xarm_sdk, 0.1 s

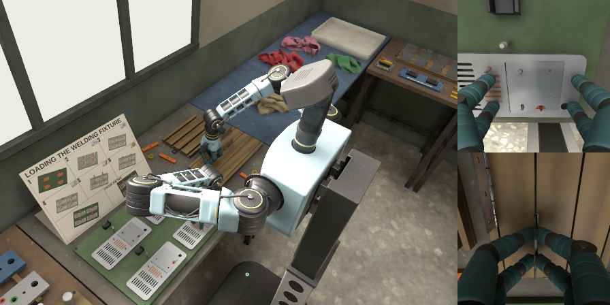R 460 -155 29, 0 0 -100, -100 0 0, 0, tips 19 -5 130, 19 7 130, -19 7 130, -19 -5 130. L 298 81 21, 1 0 -100, 0 -100 0, 85, tips 19 50 132, 19 -51 132, -19 -51 131, -19 50 131. Base. Camera -126 741 1139, 35 -62 -70, -81 -57 10
right.set_servo_cartesian([460.5, -155.4, 28.9, 179.8, 0.2, -89.9])
right.set_gripper_position(0)
right.move_thumb(18.8, -4.6, 130.0)
right.move_index(18.6, 6.9, 130.3)
right.move_middle(-18.6, 6.8, 130.1)
right.move_ring(-18.6, -4.7, 130.5)
left.set_servo_cartesian([298.1, 81.1, 21.0, 179.8, -0.4, -0.1])
left.set_gripper_position(649)
left.move_thumb(18.6, 50.2, 131.6)
left.move_index(18.6, -51.3, 131.6)
left.move_middle(-18.6, -51.1, 131.3)
left.move_ring(-18.6, 50.3, 131.4)
base.move(0.0, 0.0, 0.0)

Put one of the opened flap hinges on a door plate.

right.set_servo_cartesian([455.6, -152.4, 71.2, 171.0, 7.5, -98.6])
right.move_thumb(18.8, 9.0, 122.1)
right.move_index(18.6, -14.9, 117.7)
right.move_middle(-18.6, -13.8, 118.3)
right.move_ring(-18.6, 15.9, 117.5)
left.set_servo_cartesian([300.5, 78.8, 67.2, 179.6, -0.5, 3.9])
left.set_gripper_position(720)
left.move_thumb(18.6, 54.6, 131.3)
left.move_index(18.6, -55.6, 131.5)
left.move_middle(-18.6, -56.4, 131.2)
left.move_ring(-18.6, 55.2, 131.4)
base.move(-0.1, 0.0, 0.0)
